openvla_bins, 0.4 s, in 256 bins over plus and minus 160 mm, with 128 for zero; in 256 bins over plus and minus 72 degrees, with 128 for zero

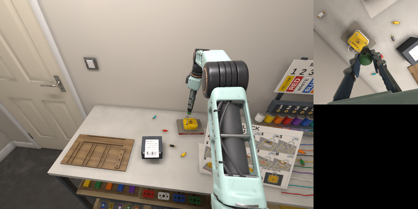R 204 -8 839, -1 77 64, -48 55 -68, 31. Base. Camera 774, 0 -77 -63

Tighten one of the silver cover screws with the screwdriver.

129 128 127 128 172 165 0 128 128 128
